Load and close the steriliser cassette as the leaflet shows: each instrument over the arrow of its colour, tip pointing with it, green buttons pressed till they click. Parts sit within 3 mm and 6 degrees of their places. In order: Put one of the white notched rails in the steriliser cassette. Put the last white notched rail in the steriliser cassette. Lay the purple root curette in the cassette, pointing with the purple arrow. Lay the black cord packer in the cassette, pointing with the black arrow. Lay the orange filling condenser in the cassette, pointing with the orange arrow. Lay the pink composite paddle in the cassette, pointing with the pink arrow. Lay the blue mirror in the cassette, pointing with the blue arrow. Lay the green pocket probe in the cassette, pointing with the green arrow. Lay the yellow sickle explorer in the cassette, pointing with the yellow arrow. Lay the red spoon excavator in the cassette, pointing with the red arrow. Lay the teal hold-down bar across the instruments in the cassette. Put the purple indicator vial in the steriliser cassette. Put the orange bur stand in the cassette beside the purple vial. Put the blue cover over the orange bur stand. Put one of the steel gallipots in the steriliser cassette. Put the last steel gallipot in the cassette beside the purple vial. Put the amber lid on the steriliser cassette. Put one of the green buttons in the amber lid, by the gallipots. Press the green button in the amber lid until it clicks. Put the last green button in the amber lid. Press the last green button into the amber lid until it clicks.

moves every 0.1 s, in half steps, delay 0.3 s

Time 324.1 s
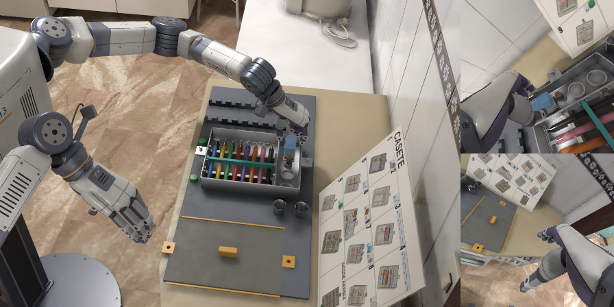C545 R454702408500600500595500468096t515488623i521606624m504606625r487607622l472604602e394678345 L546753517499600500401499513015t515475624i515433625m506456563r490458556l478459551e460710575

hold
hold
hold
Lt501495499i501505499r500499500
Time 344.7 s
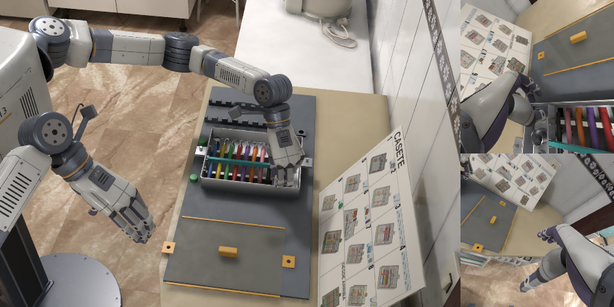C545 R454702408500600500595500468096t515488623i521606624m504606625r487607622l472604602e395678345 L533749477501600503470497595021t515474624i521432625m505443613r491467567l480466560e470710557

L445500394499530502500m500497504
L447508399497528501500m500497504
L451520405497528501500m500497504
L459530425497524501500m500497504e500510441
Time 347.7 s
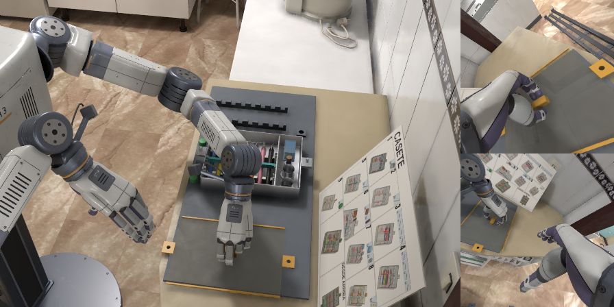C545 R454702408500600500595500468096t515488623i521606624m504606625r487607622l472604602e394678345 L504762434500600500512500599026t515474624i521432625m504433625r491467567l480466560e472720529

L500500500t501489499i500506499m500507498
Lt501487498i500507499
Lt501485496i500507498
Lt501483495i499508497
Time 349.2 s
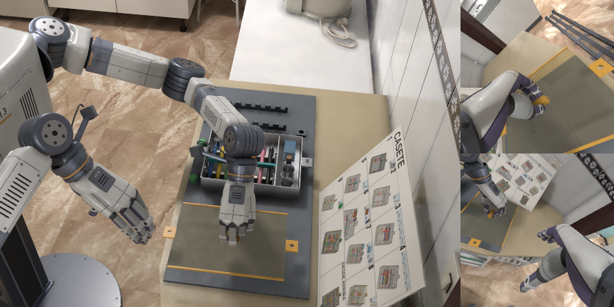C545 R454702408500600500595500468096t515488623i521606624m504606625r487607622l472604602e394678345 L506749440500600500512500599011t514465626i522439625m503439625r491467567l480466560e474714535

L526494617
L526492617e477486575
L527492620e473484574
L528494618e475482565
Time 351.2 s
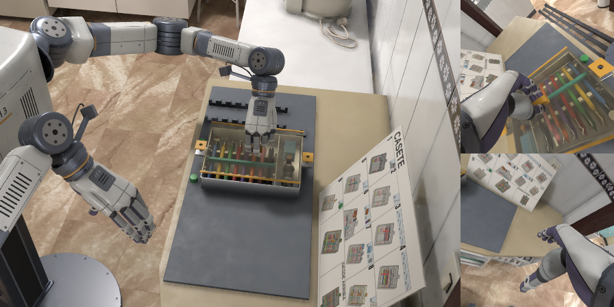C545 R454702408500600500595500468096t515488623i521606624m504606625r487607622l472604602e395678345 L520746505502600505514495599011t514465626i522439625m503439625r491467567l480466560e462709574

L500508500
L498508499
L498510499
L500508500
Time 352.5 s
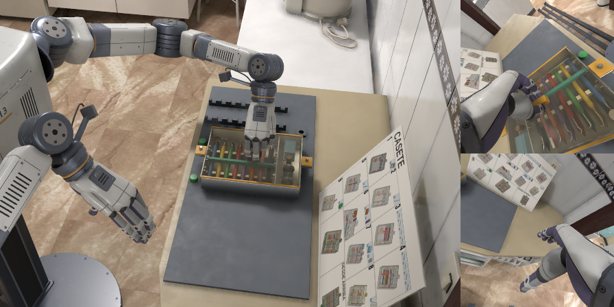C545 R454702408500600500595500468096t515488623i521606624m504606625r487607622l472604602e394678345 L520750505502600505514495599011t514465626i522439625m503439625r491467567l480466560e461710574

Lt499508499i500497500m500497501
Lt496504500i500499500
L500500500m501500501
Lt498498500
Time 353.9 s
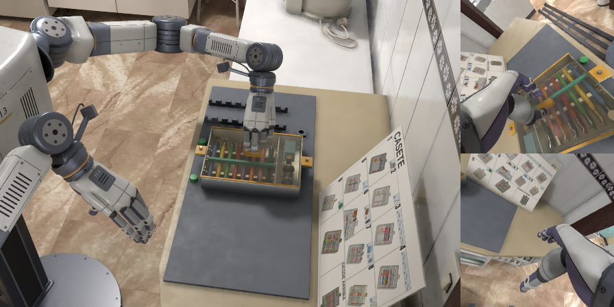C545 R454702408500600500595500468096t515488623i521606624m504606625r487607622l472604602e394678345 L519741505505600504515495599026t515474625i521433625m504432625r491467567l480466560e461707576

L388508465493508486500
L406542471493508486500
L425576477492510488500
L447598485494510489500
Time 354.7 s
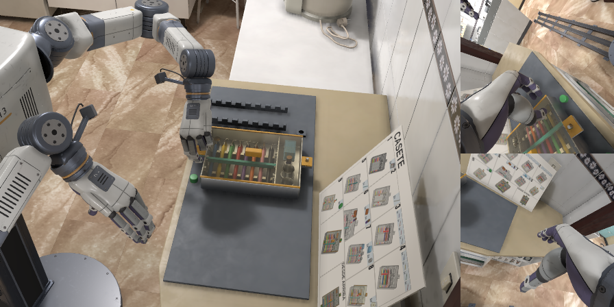C545 R454702408500600500595500468096t515488623i521606624m504606625r487607622l472604602e394679345 L485744494525597495526499596026t515474625i521433625m504432625r491467567l480466560e447706592

hold
hold
hold
L502516501t500501500i494496500m501524472r499493499l499495499
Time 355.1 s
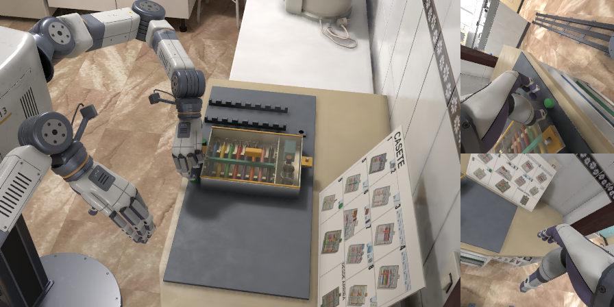C545 R454702408500600500595500468096t515488623i521606624m504606625r487607622l472604602e394678345 L481757493529595491530499596026t515474625i521433625m504432625r491467567l480466560e443709593

L502530501i495498501m502525452r500495500l499497500
L500532500l500498500
L500522500i499501500r500498500l500499500e500500500
L500514500m500499494r500498500l500499500
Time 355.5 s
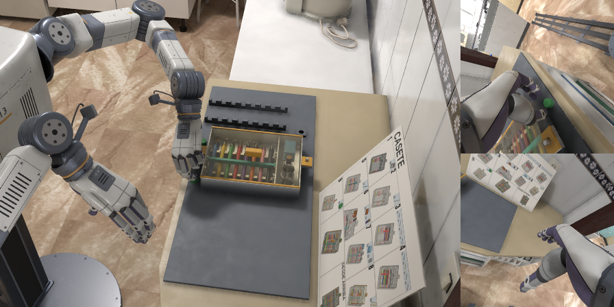C545 R454702408500600500595500468096t515488623i521606624m504606625r487607622l472604602e395678345 L481758493530595491530499595023t515474625i520432625m504441619r490466567l480465560e443709593

Li499500500m500499496l500499500
Li499500500m500500498r500499499l500499500
Lm500500498
hold
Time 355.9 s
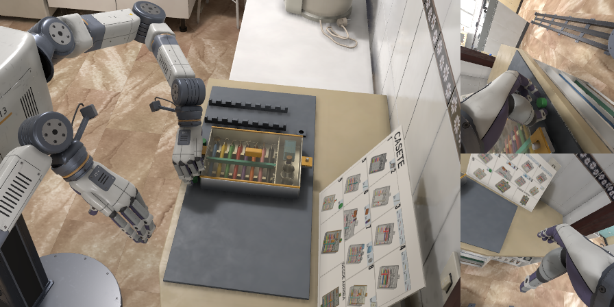C545 R454702408500600500595500468096t515488623i521606624m504606625r487607622l472604602e395678345 L481763493530595491530499595016t515475625i516431626m506457577r490461567l479462560e443710593

Lt500494500i500506500
hold
Lt499494500i500507500
Lt499495500
Lt500496498i500506498
Lt501492497i501510497m500500498r500500498l500500498
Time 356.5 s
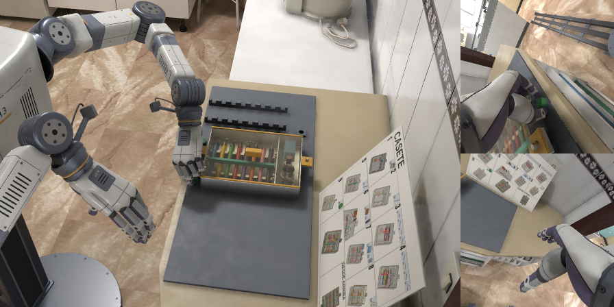C545 R454702408500600500595500468096t515488623i521606624m504606625r487607622l472604602e394678345 L481763493530595491530499595010t515471625i515435626m506456574r490460566l479461560e443710593

Lt502488496i502513496m500500497r500500497l501500497
Lm500500497
L500484500t501491498i501508498m500500497r500500497l501499497
L500456500500498500500t501494499i501504499m500500497r500500497
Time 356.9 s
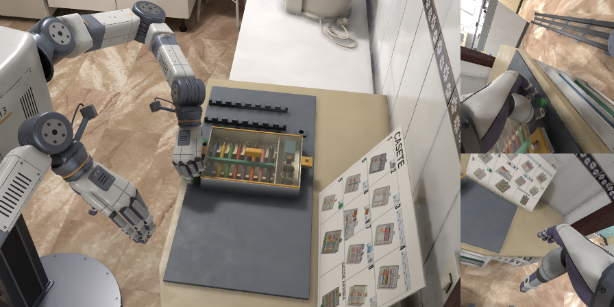C545 R454702408500600500595500468096t515488623i521606624m504606625r487607622l472604602e394678345 L481763493530595491530499595008t515470624i515437626m506456573r490460565l479461559e443710593

L510430502500496500500m500500497l500500498
L527416503499494502500m500500497r499499498l500499498
L557426506500494500500
L586452508500492500500
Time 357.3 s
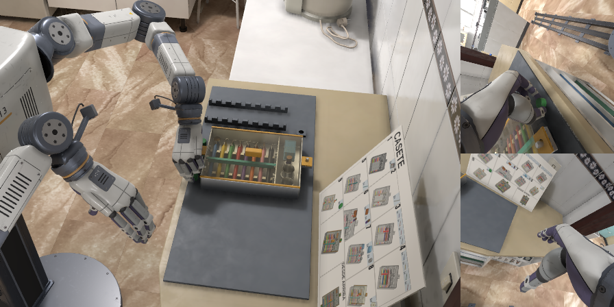C545 R454702408500600500595500468096t515488623i521606624m504606625r487607622l472604602e394678345 L481760493530595491530499596008t515470624i515438626m506456570r491460561l479460555e443709593

L605478510500492500500i500506498
L613490512500492500500r500499500
L611494511500492500500
L611494511500492500500t500493498i501507498
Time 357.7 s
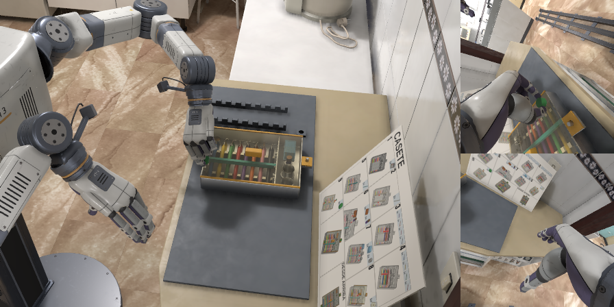C545 R454702408500600500595500468096t515488623i521606624m504606625r487607622l472604602e395678345 L491746494530595492525500597008t516470625i516437626m506456567r490459559l479459554e447706591

L611494511501492498500t500492498i501508498m500500499r500499499e542504451
L611494511501492498500t500491498i501509498m500500498r500499498l500500499e544498447
L611496511501490498500t501490497i502510497m500500497l500500498
L613496512501490498500t501489497i502511497r500499498
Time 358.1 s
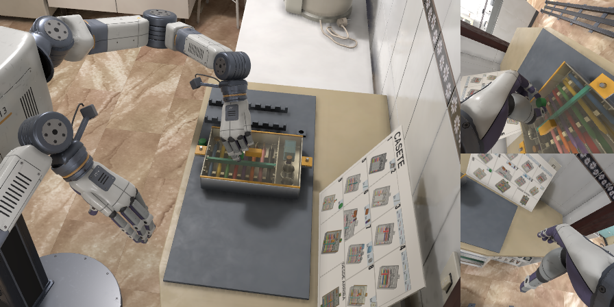C545 R454702408500600500595500468096t515488623i521606624m504606625r487607622l472604602e395678345 L514744497530595494520500598008t516470625i515437625m506456567r490459559l479459554e455710583

L609500512501492498500t501488496m500499498r500499498l500499499
L601506510501492498500l500499499
L584514509
L563518506503494499500
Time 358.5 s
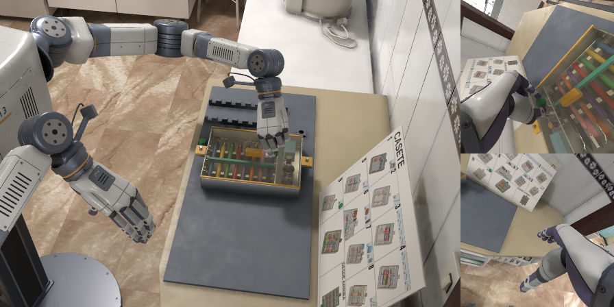C545 R454702408500600500595500468096t515488623i521606624m504606625r487607622l472604602e395678345 L536743499530595496514500599008t515469624i516438626m506456564r490458557l478459552e463710571

L540516505
L519510502
Lt501491498i501510497
Lt501495499i501507498
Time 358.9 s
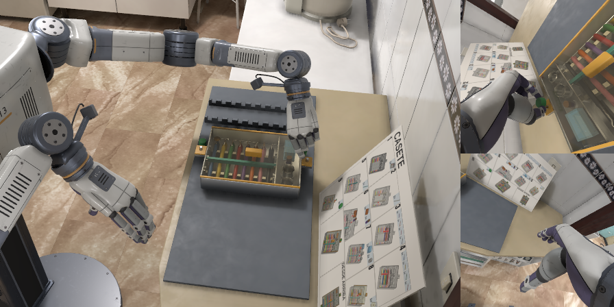C545 R454702408500600500595500468096t515488623i521606624m504606625r487607622l472604602e395678345 L553745501530595497510500599008t515469624i516437626m506455563r490457556l478458551e471708557

Lt501496499i501505498m500501502r500501501l501501501
L500502500501500498500r500501502l501501502
L498504499500500496500t500494499i500505499m500501503
L498508499501500494500r500500502l500500502
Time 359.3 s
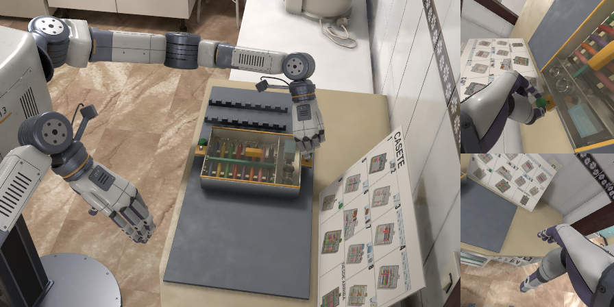C545 R454702408500600500595500468096t515488623i521606624m504606625r487607622l472604602e394678345 L556746501530595498509499600008t516470624i515438626m506455563r490457556l478458551e472707555

L497510501
L500510500
L502510501
L500508500
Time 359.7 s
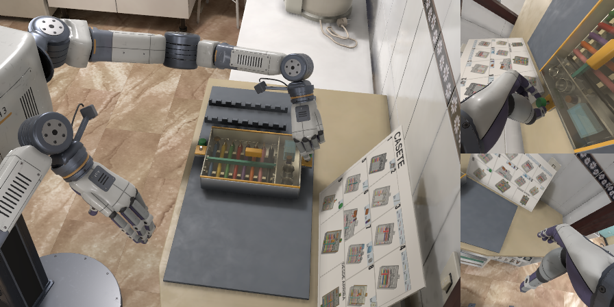C545 R454702408500600500595500468096t515488623i521606624m504606625r487607622l472604602e394678345 L556747501533594498509499600008t516469624i515437626m507456566r490458558l479459553e471708556

L500508500
L500506500
L500508500
L500508500
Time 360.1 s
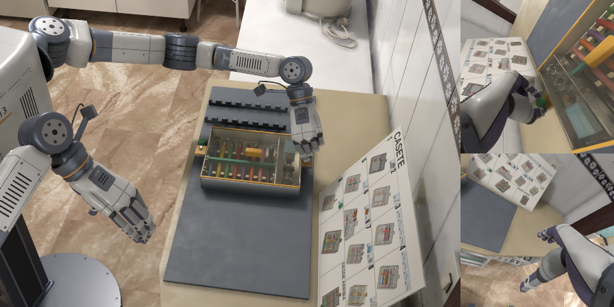C545 R454702408500600500595500468096t515488623i521606624m504606625r487607622l472604602e394678345 L556749501533594498509498600008t516469625i515437626m507456566r490458559l478459554e471709556

hold
L500502500
hold
hold
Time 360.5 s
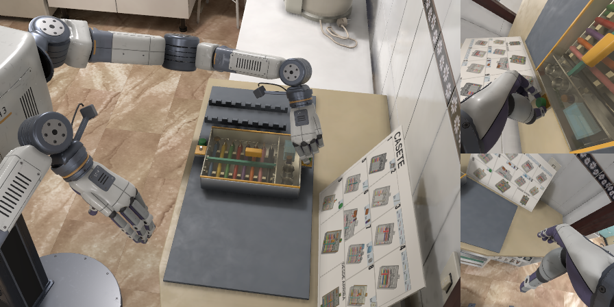C545 R454702408500600500595500468096t515488623i521606624m504606625r487607622l472604602e394678345 L556751501533594498509499600008t516469624i515437626m507456566r490458559l478459554e471710556

Lt500498499i501503499
Lt501500500i500501500
Lt500502500i500498500
Lt500504500i499496500
Lt500504500i500495500
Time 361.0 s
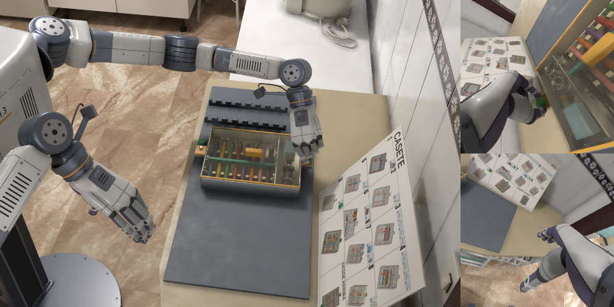C545 R454702408500600500595500468096t515488623i521606624m504606625r487607622l472604602e394678345 L556751501533594498509499600009t516470624i515436626m507456566r490458559l478459554e471710556

Lt500503500m500500501r500500501l500500501
Li500499500m500500502r500500502l500502503
Lm500499504l500501504
Lr500500502l501501503
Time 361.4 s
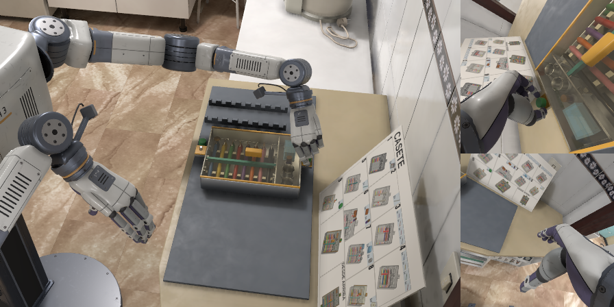C545 R454702408500600500595500468096t515488623i521606624m504606625r487607622l472604602e394678345 L556751501533594498509498600015t516474625i515432626m507456566r490458559l478459554e471710556

Lt499500500m500499503r500500502l501501502
Li500501499l500500502
Lm500500502r499500502
Ll500500501
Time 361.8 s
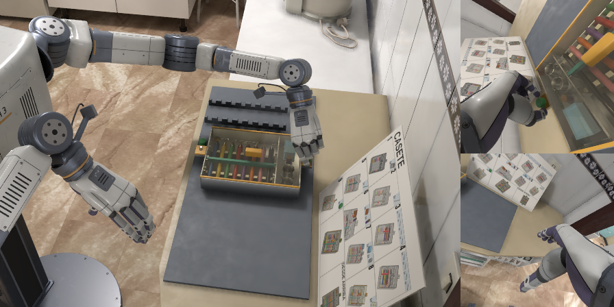C545 R454702408500600500595500468096t515488623i521606624m504606625r487607622l472604602e394678345 L556751501533594498509498600016t515474624i515431626m507455570r490458562l479461558e471710556

L500498500r500501501
L500492500m500501501r500501501
L500482500
L499478506m499501501r500501501
L499478513m499500501
L499488526m500500501r500501501
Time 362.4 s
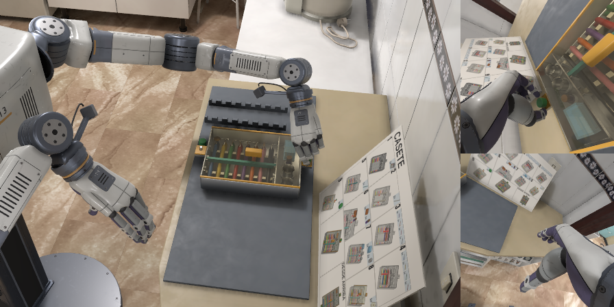C545 R454702408500600500595500468096t515488623i521606624m504606625r487607622l472604602e394678345 L556750501533594498509498600016t515474624i515432625m507456573r490459565l478461560e471710556

L500496533
L499506526
L500508511
L501514503
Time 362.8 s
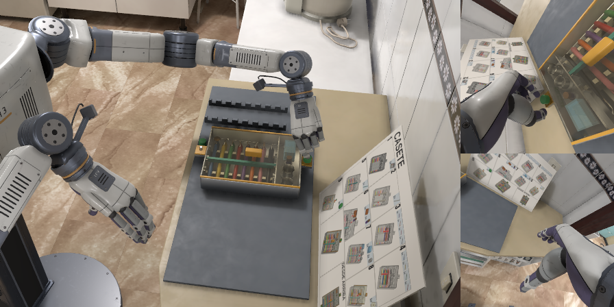C545 R454702408500600500595500468096t515488623i521606624m504606625r487607622l472604602e394678345 L555746505534594498509498600015t515474624i515432625m506456574r490460566l478461560e470708558

L501516498
L500520500
L502524501i500499501e497500503
L501524503e498502504
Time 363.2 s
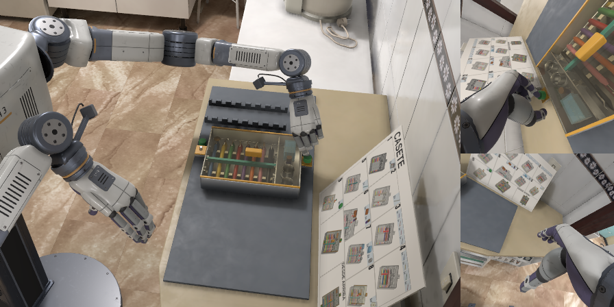C545 R454702408500600500595500468096t515488623i521606624m504606625r487607622l472604602e394678345 L555748507534594498509499600015t515474624i515433625m507456574r490460566l478461560e470709559

hold
hold
Li500497502
hold
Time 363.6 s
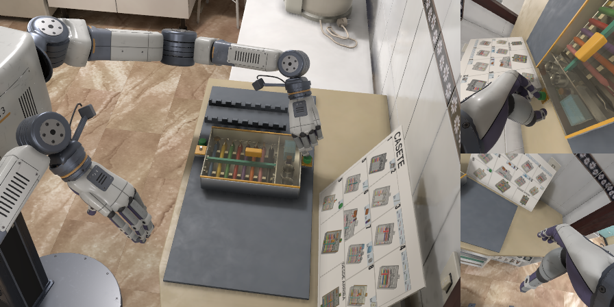C545 R453702408500600500595500468096t515488623i521606624m504606625r487607622l472604602e394678345 L555748506535594497509500600014t515474624i515434625m507456574r490460566l478461560e470709560

L503508503t500501500i500495501
L504480502
L492446503i500495501
L470414508500504500500i500499500
L439422519500506500500i500502499
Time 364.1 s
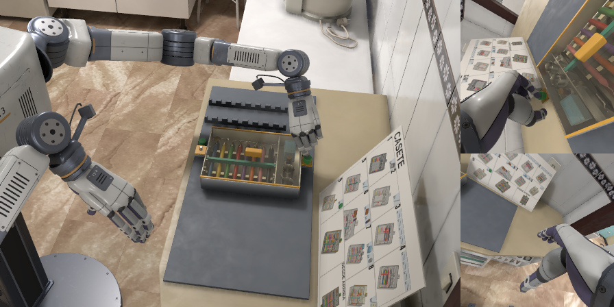C545 R453702408500600500595500468096t515488623i521606624m504606625r487607622l472604602e395679345 L555748507534594497509500600015t515475625i515433626m507456574r490460566l478461560e470709560

L412450526500508500500e456488583
L396480532501508503500
L390494536500508504500
L388496535498508504500
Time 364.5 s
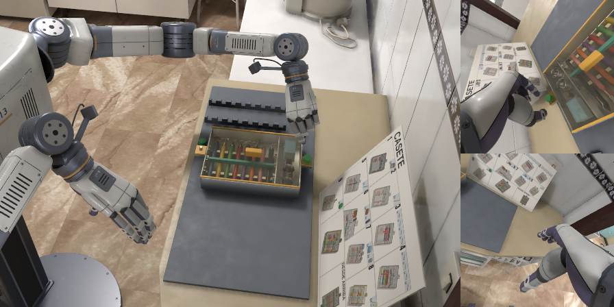C545 R454702408500600500595500468096t515488623i521606624m504606625r487607622l472604602e394679345 L550735508534594497511499599017t515475624i515430626m507456574r490460566l478461560e468705566

L386496534499508502500
L387494532499508502500
L389496533498508504500
L390502534498506504500
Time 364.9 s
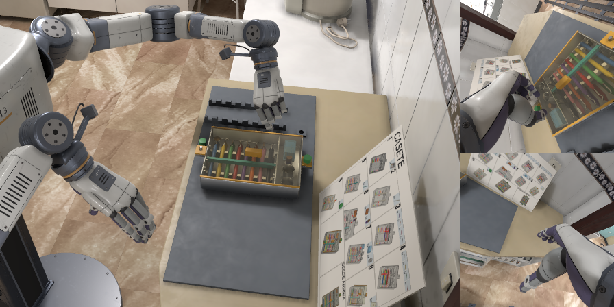C545 R454702408500600500595500468096t515488623i521606624m504606625r487607622l472604602e394678345 L528732515533594496516499599017t515475624i515431625m507456574r490460566l478461560e455703585

L390510534499506502500
L402534528499508502500
L422566522498508504500
L446590517498508504500
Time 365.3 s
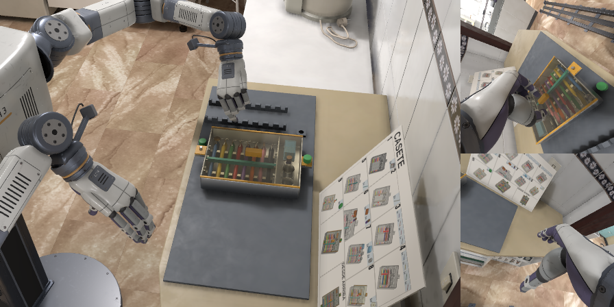C545 R454702408500600500595500468096t515488623i521606624m504606625r487607622l472604602e394678345 L506731521532595494521499598017t515475624i515431625m507456574r490460566l478461560e439696600

L466598513499506502500
L476588509499506502500
L482568505
L488544503500504500500
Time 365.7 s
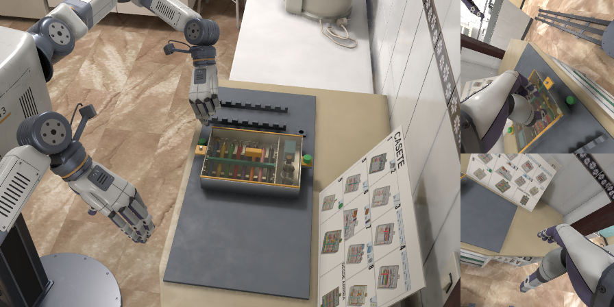C545 R454702408500600500595500468096t515488623i521606624m504606625r487607622l472604602e394678345 L489742526531595492526500597017t515475624i515431625m507456574r490460566l478461560e426684607

L495522502
hold
L500500500
hold
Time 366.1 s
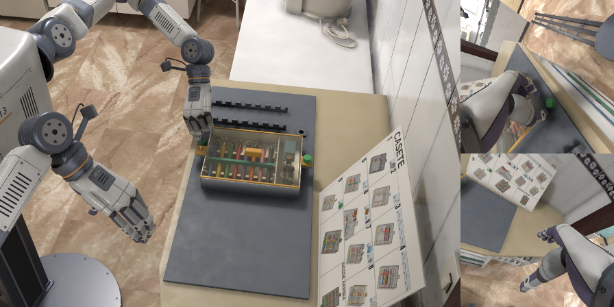C545 R454702408500600500595500468096t515488623i521606624m504606625r487607622l472604602e394678345 L485757527530595491529500596017t515475624i515431625m507456574r490460566l478461560e425685607

L499502502
L499514502
L500528500
L500532500
L500524500
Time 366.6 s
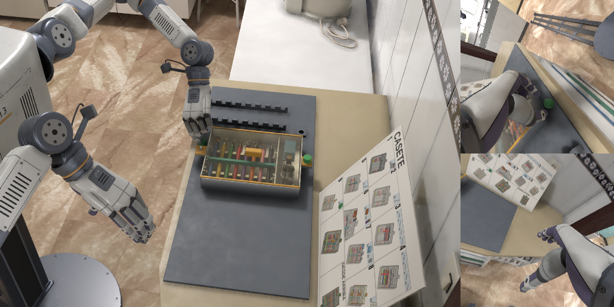C545 R454702408500600500595500468096t515488623i521606624m504606625r487607622l472604602e394678345 L485757527530595491530500595017t515475624i515431625m507456574r490460566l478461560e425685607

L500512500
hold
hold
hold
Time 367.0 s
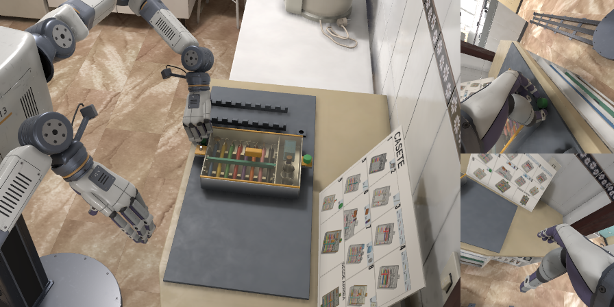C545 R454702408500600500595500468096t515488623i521606624m504606625r487607622l472604602e394678345 L485763528530595491530500595017t515475624i515431625m507456574r490460566l478461560e426687607

Lt500495500i500504500
hold
Lt500495500i500505500
Lt500495500i500505500
Li500505500
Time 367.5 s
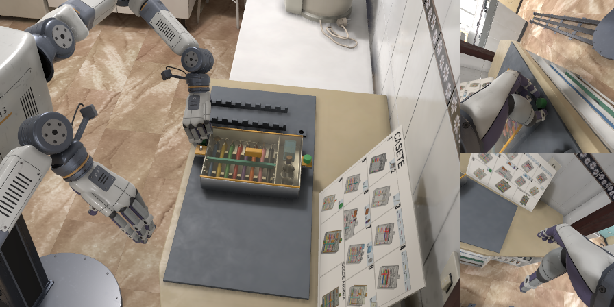C545 R454702408500600500595500468096t515488623i521606624m504606625r487607622l472604602e394678345 L485763528530595491530500595015t515474625i515432625m507456574r490460566l478461560e427687607

Lt500498499i500503499
Lt501494498i501507498m500500499r500500499l501500499
Lt501489496i502510496m500500497r500500497l501500497
L500486500500498500500t501488497
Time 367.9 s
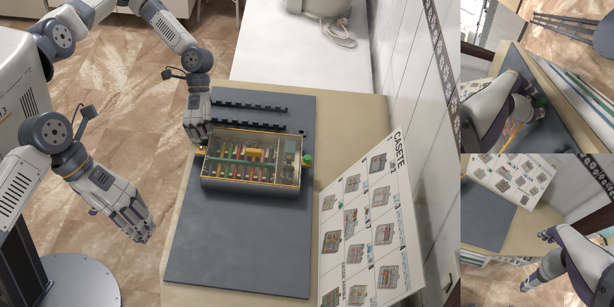C545 R454702408500600500595500468096t515488623i521606624m504606625r487607622l472604602e394678345 L485763528530595491530500595009t515470625i515436626m507456574r490460566l478461560e427687607

L500460500t501488497i502511497m500500497r500500497l501500497
L499434488500492500500m500500497r500500497l501499497
L500418471500484500500m500500497
L499430449500478500500m500500497r500500497l500500498
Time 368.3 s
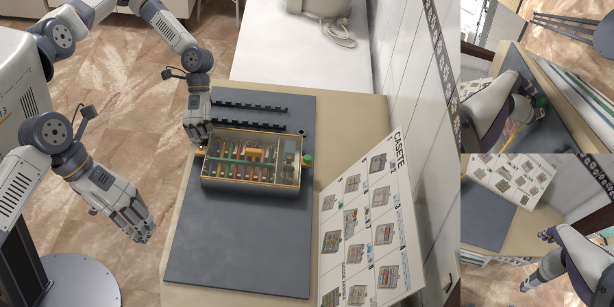C545 R454702408500600500595500468096t515488623i521606624m504606625r487607622l472604602e394678345 L485762528530595491529500596007t515469624i516437625m507456572r490460563l479461557e426687607

L499456429500478500500m500500497r500499497l500500498
L499482425499480502500
L500496436498484499500m500500497r500499498l500499498
L501502459498490499500
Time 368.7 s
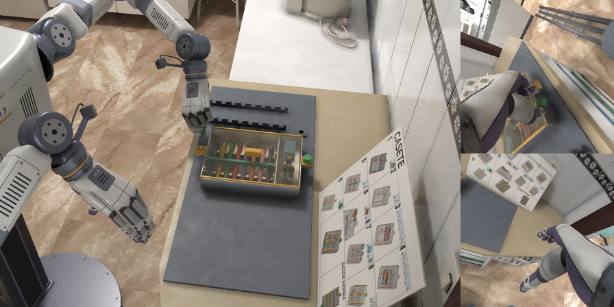C545 R454702408500600500595500468096t515488623i521606624m504606625r487607622l472604602e395678345 L485748523531595494520500598007t515469624i516437625m507456568r490460560l479460554e425684607

L500500480
Lm500499498r500499499l500499499
hold
hold
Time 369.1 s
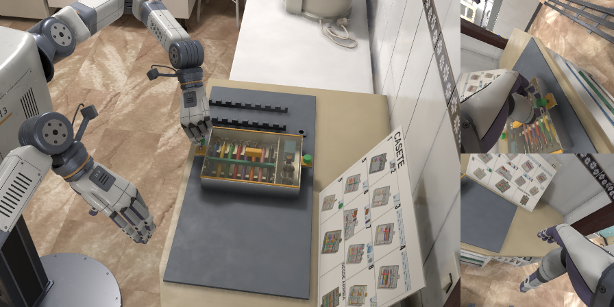C545 R454702408500600500595500468096t515488623i521606624m504606625r487607622l472604602e395678345 L485746510531595497509500600007t515469624i516437625m507456565r490459557l479459552e431693604

L500502500t502489497r499499499
L499506502496502500500
L498510504489504500500
L500512504
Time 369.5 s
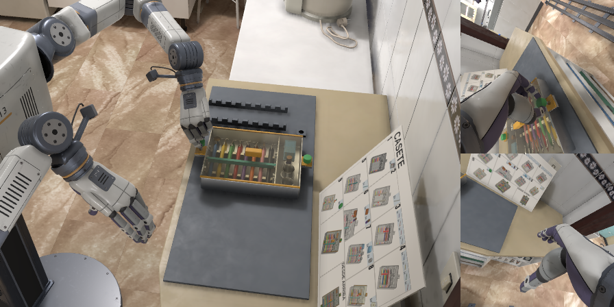C545 R454702408500600500595500468096t515488623i521606624m504606625r487607622l472604602e395678345 L485746510531595497509500600008t515469624i516437625m507455563r490458556l478459551e432694604

L501512503
L500510500
L500508500
L500506500
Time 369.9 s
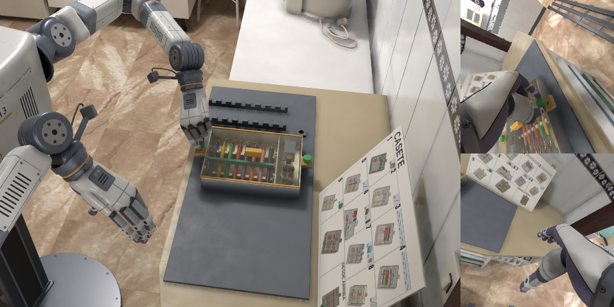C545 R454702408500600500595500468096t515488623i521606624m504606625r487607622l472604602e394678345 L485748510531595492511505599008t516469624i516437625m507455563r490458556l478458551e430692605

L500508500
L500508500
L500508500
L500506500
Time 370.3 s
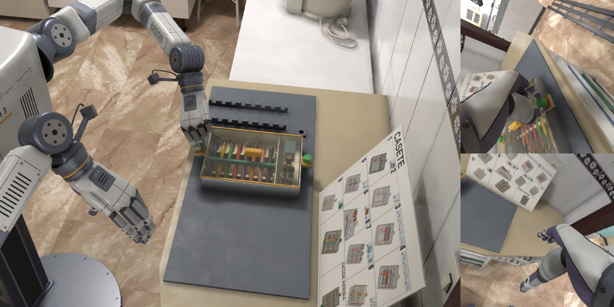C545 R454702408500600500595500468096t515488623i521606624m504606625r487607622l472604602e394678345 L485750510531595492511505599008t516469624i516437625m507455563r490458556l478458551e430692605

hold
hold
Lt501493498i501507498
Lt500499500i500501500
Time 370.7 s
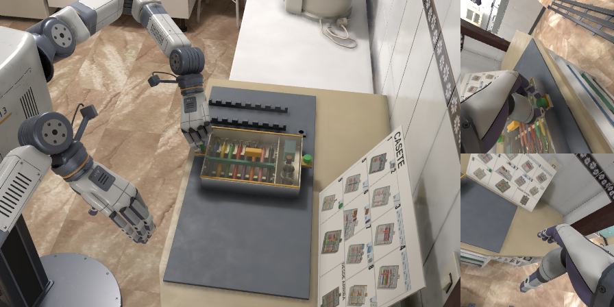C545 R454702408500600500595500468096t515488623i521606624m504606625r487607622l472604602e394678345 L485751510531595492511505599008t515469624i516437625m507455563r490458556l478458551e431693604

Lt500502500i500498500
Lt500504500i500496500
hold
Lt500503500m500500501r500500501
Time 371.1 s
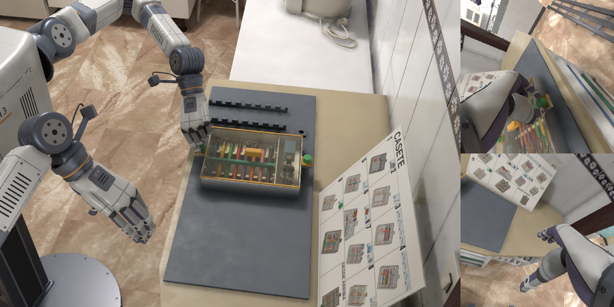C545 R454702408500600500595500468096t515488623i521606624m504606625r487607622l472604602e394678345 L485751510531595492511505599009t515470624i516436626m507455563r490458556l478458551e431693604

Lm500501505r500502503l500501501
Lm500501506r500502506l501502505
Li499500500m500500506r500501504l500501504
Lm499500506r500500503l500501503
